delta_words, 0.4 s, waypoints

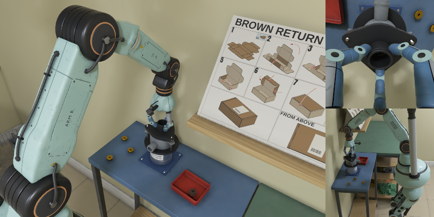R 22 644 769, 0 100 0, -47 0 88, 35, tips 0 -25 145, 22 13 146, -23 14 146. Base. Camera 834, 2 59 80, 100 -4 0

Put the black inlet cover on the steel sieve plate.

R down 10 tipaway 0 close 15t500520491i475483485m525484485 B500500500
